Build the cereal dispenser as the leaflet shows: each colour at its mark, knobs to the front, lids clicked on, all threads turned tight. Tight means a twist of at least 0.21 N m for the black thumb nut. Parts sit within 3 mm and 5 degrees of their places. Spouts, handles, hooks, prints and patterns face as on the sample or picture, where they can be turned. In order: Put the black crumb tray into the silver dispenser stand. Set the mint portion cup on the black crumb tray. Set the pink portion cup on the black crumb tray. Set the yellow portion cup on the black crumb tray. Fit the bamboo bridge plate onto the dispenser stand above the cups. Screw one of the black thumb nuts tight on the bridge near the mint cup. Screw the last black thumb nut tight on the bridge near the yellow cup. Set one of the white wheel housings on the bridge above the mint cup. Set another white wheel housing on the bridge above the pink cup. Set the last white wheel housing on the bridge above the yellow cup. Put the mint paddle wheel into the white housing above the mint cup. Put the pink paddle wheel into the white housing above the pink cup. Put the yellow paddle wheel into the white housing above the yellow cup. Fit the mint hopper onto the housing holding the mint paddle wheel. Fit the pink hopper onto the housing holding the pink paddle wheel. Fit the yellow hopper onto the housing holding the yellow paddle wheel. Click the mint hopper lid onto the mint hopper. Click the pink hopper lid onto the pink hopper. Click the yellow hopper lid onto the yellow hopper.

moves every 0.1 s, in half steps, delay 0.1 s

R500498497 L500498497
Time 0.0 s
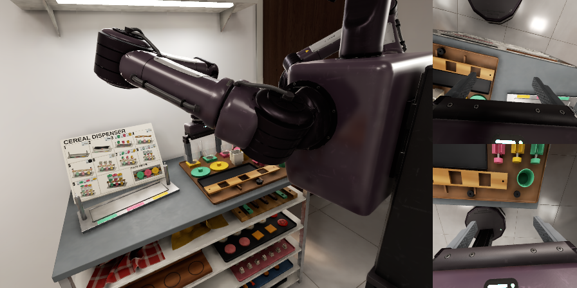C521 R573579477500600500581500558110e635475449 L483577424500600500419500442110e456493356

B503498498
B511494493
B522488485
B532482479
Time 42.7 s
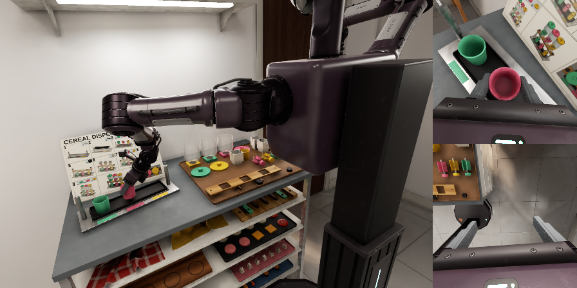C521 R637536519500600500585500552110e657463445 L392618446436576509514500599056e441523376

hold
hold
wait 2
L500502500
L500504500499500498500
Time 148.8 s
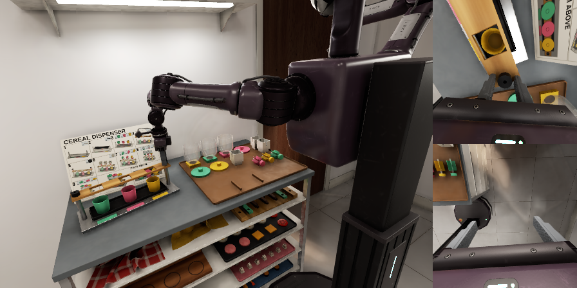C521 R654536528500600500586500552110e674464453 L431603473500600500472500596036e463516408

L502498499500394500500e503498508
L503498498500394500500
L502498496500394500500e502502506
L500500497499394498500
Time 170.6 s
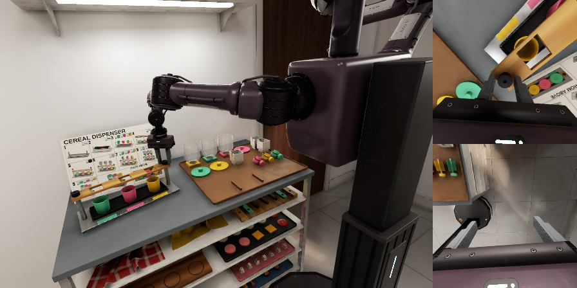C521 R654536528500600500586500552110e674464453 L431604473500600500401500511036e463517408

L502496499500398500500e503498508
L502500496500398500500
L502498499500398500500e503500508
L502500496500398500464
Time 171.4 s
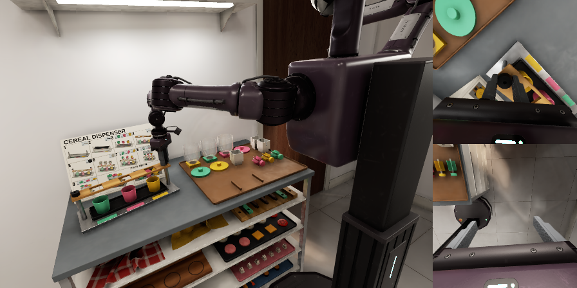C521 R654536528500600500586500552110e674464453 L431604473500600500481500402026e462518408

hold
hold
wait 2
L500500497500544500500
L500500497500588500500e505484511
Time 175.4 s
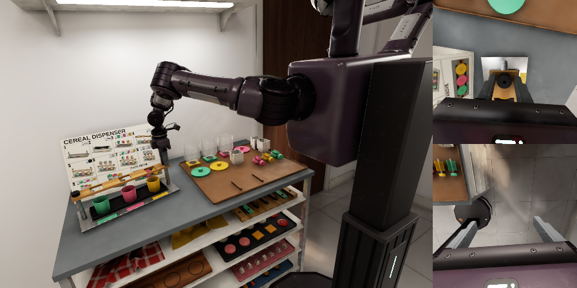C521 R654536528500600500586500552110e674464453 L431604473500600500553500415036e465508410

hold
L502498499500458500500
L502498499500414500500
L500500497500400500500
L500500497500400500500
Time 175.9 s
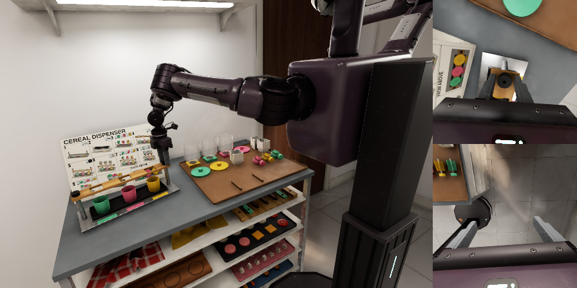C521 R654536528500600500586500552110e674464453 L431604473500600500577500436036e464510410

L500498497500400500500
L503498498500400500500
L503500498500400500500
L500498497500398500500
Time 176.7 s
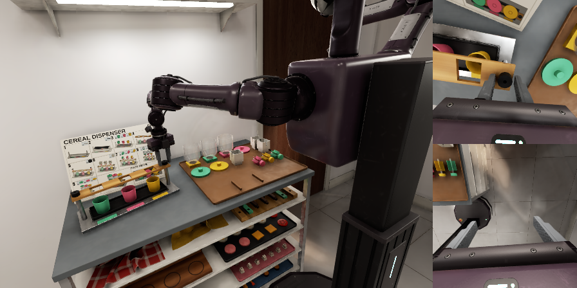C521 R654536528500600500586500552110e674464453 L431604473500600500567500574036e463517408

L503498498500398500500
L503498498500398500500e502502506
L502500496500398500500
L500498497500400500500e503498508
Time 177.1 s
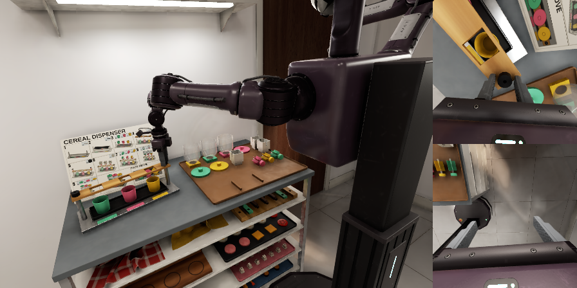C521 R654536528500600500586500552110e674464453 L431604473500600500497500600036e463516408

L500500497500400500500
L502496499500400500500e504500512
L502498496499398498500
L502498499500400500500e503500508
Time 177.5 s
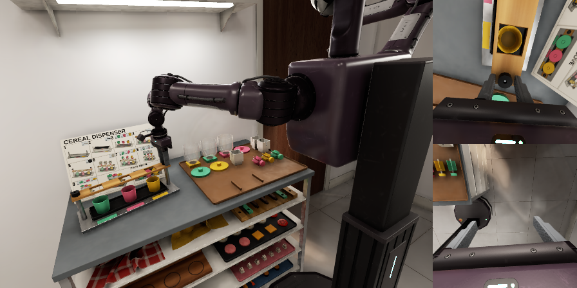C521 R654536528500600500586500552110e674464453 L431604473500600500428500570036e463516408

L502500496500400500500
L502498499500400500464e502502506
L502500496500398500500
L502498499500406500500e503498508
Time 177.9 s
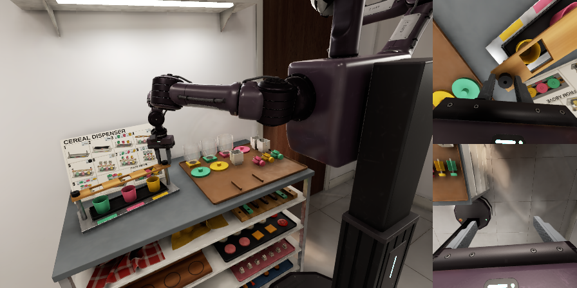C521 R654536528500600500586500552110e674464453 L431604473500600500400500501036e463517408

L500498497500442500500
L502498499500480500500
hold
hold
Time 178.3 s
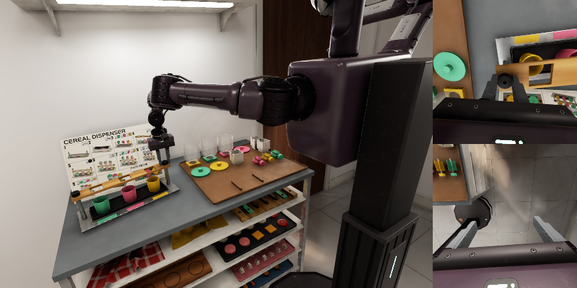C521 R654536528500600500586500552110e674464453 L431604473500600500410500457027e463516408

L502498499500500500500
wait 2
L502498499500542500500
L502498499500586500500
L502498499500602500500e507484513
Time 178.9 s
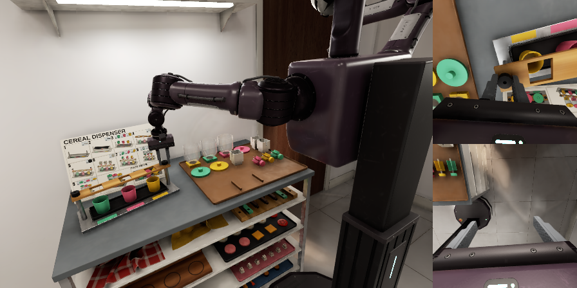C521 R654536528500600500586500552110e674464454 L431604473500600500403500477027e463516408

L502498499500602500500
L503498498500600500500
L503498498500602500500
L503498498500602500500
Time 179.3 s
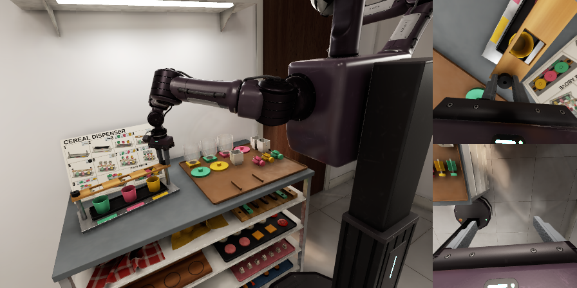C521 R654536528500600500586500552110e674464454 L431604473500600500414500552027e463513409

L503498498500602500500
L503498498500602500500e503500508
L503498498500602500500
L503498498500600500500e502504506
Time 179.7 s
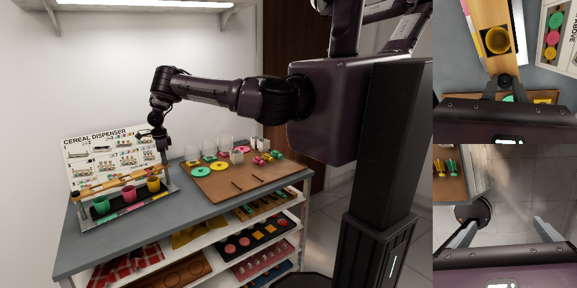C521 R654536528500600500586500552110e674464453 L431604473500600500475500597027e464511410

L503498498500602500500
L505498496500602500500e501504504
L502498496500602500500
L500498497500602500500e502504506
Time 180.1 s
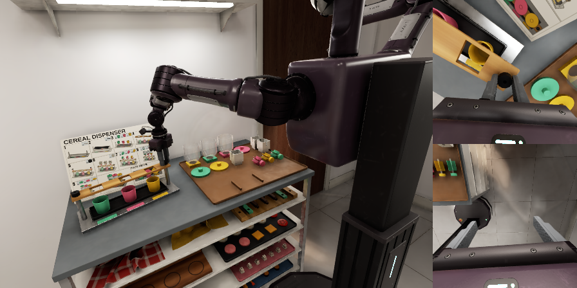C521 R654536528500600500586500552110e674464453 L431604473500600500549500587027e464511410

L500498497500600500500
L502498499500462500500e503500508
hold
hold
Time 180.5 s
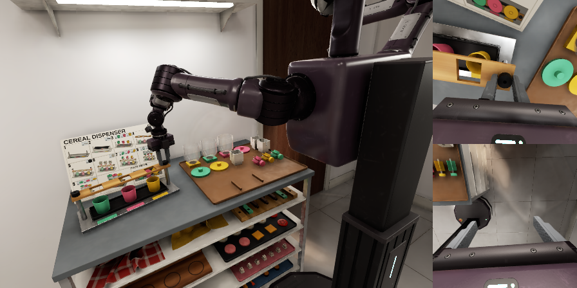C521 R654536528500600500586500552110e674464453 L431604473500600500566500575027e464510410

hold
hold
L503498498500518500500e501508504
L503498498500540500500
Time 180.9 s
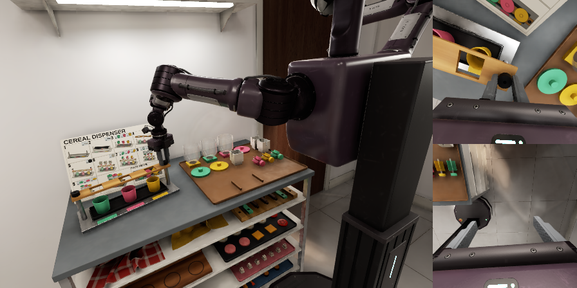C521 R654536528500600500586500552110e675464453 L431604473500600500560500580026e464510410

L502498496500550500500
L502498499500550500500
L502498499500542500500e502504506
L502498499500534500500
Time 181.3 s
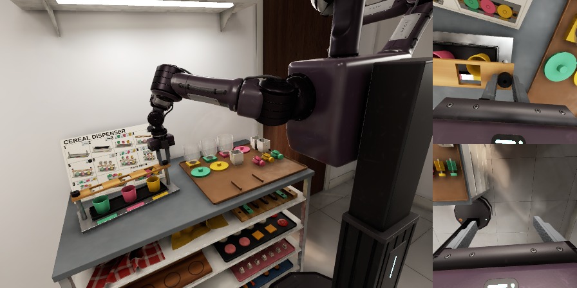C521 R654536528500600500586500552110e674464453 L431604473500600500583500556027e464510410

L502498499500520500500
L502498499500508500500
hold
hold
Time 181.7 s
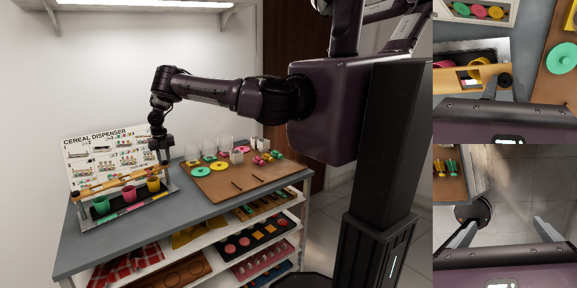C521 R654536528500600500586500552110e674464454 L431604473500600499589500546026e464511410

L502498499500502500513
hold
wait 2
L502500496
hold
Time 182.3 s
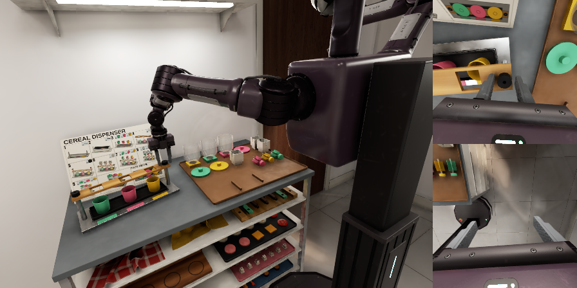C521 R654536528500600500586500552110e674464453 L431604473500600499589500545039e464511411

L502492496
L500478497
L507466503503504500535
L519456509504510502500
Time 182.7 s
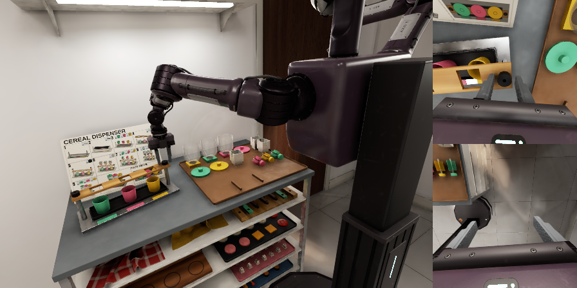C521 R654536528500600500586500552110e674464453 L431602473500600499589500545039e464510410

L539458516504518502500
L561472530507528503500
L573486539510534503500
L571494540510536503500
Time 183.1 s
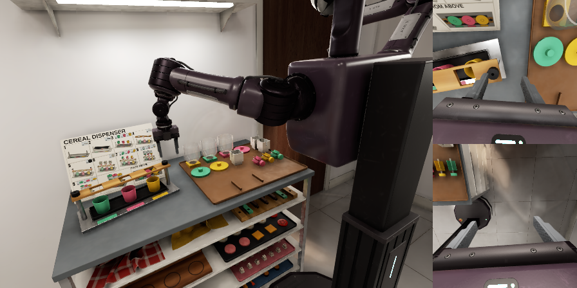C521 R654536528500600500586500552110e674464453 L439594477499600503595500532071e464505407

L566500536508534501500
L565502535510534500500
L563504533510536500500
L559504531509536499500
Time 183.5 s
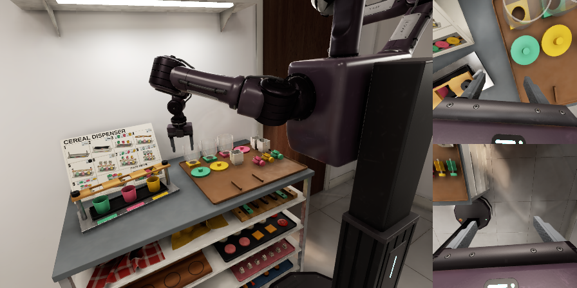C521 R654536528500600500586500552110e674464454 L454594486499599511600500506074e465504407

L559502531510536497500
L558502529510534497500
L557502528510534497500
L557504531510536497500
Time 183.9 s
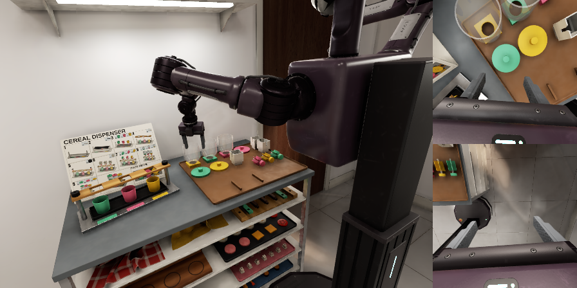C521 R654536528500600500586500552110e674464453 L467595493504598518598500479074e465505409

L558504529510536497500
L558502529509534496500
L557502528508534494500
L560502528508536494500
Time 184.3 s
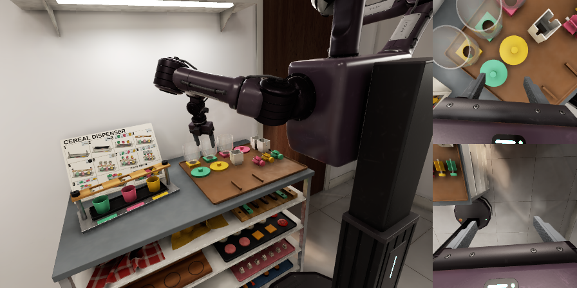C521 R654536528500600500586500552110e674464454 L480596500511597523589500454074e467505413

L560504528508536494500
L563504529508534494500
L564506530508534494500
L567510531507536493500e526504546
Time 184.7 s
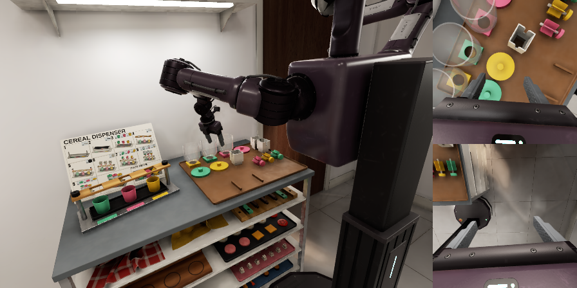C521 R654536528500600500586500552110e674464453 L493597507522595524573500431074e469507419

L568514532507536493500
L572518534507534493500
L572532532504532492500
L564544527503528493500
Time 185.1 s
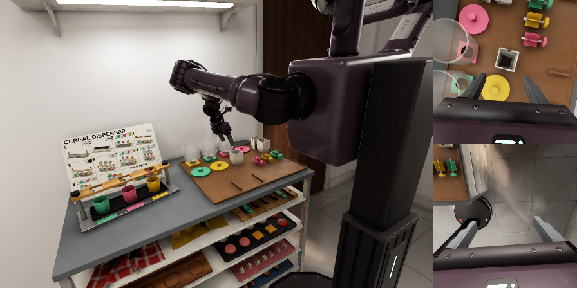C521 R655536528500600500586500552110e675464454 L509601515533592520552500414074e475508429

L547546520504518495500
L521536509503508498500
L504522499
L499508496
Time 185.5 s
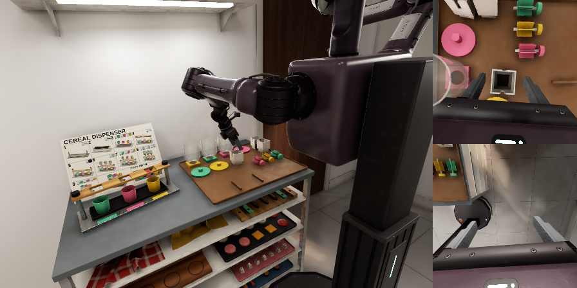C521 R655536528500600500586500552110e675464453 L519610520539591517538500408074e482515438

hold
L499498498
hold
hold
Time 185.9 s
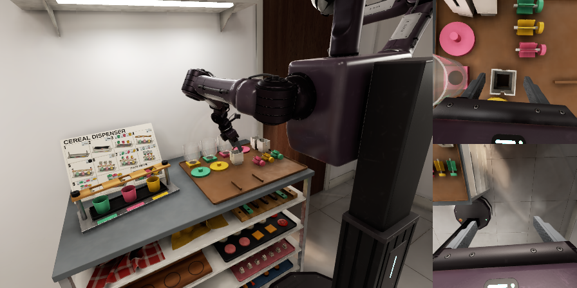C521 R654536528500600500586500552110e675464453 L519611520539590517539501408074e482515438

hold
hold
L496498495
L496498495
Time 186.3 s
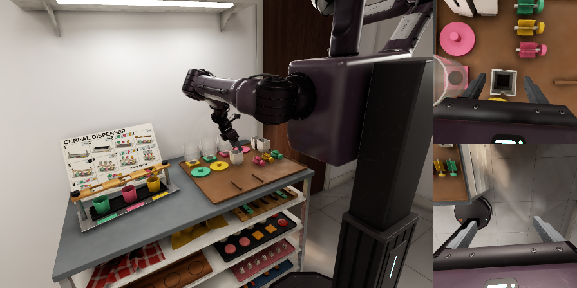C521 R655536528500600500586500552110e675464453 L519611520539590517539501408074e482515438

hold
hold
L498508497
L498520497
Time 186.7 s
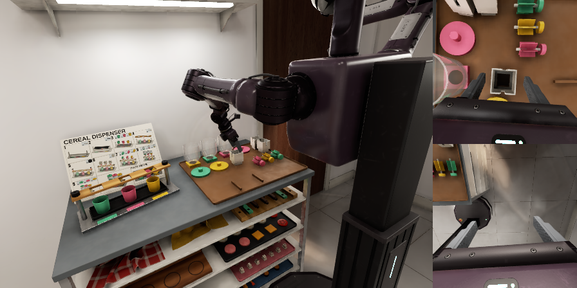C521 R655536528500600500586500552110e675464453 L519611520539590517539501408074e482515438

L498532497
L499540498498498501500
L499536498
L499524498
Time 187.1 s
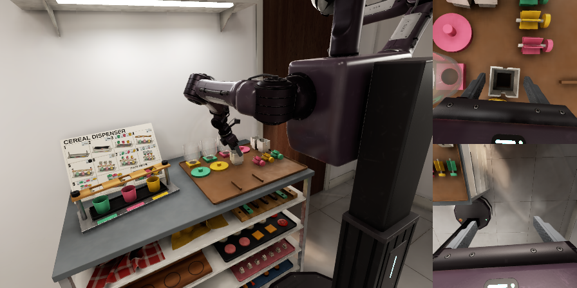C521 R654536528500600500586500552110e675464453 L519619520539591516539500408074e483519439

L498512497
L499502496
hold
L500498497502500499475
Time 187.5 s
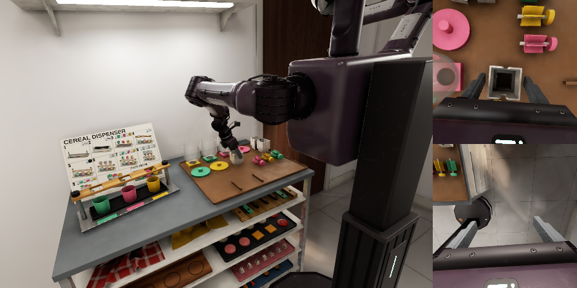C521 R655536528500600500586500552110e675464453 L519621520538591516539500408074e483521440

hold
L498500497500500500500
hold
L500498497
